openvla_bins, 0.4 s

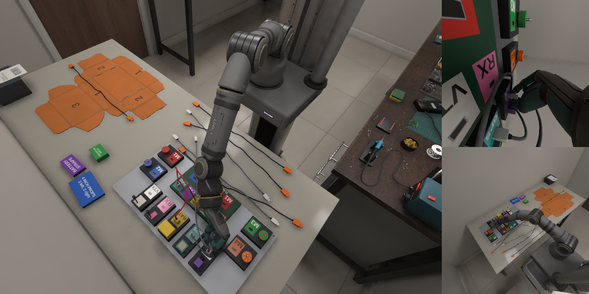R -34 273 618, -45 87 20, 74 49 -46, 0, tips 8 35 103, 15 53 106, 6 38 53. Base. Camera 696, 5 -57 -82

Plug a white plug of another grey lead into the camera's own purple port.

130 126 122 128 128 128 0 126 109 135 126 145 136 128 128 133 128 128 128
